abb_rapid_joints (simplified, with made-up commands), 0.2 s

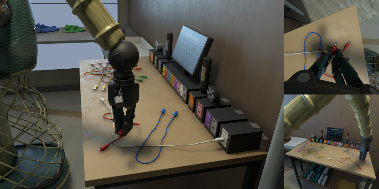R joints 146 39 -25 94 -22 -39 95, 609 -717 84, 0 0 -100, -86 51 0, 12. Torso joints 660. Base. Camera 564 -1401 523, 13 89 -43, 99 -13 2
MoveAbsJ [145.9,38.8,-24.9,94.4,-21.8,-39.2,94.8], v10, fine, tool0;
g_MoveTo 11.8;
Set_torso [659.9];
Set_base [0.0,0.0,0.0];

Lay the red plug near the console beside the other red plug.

MoveAbsJ [143.4,41.3,-25.7,93.5,-21.6,-36.7,93.9], v300, fine, tool0;
g_MoveTo 0.0;
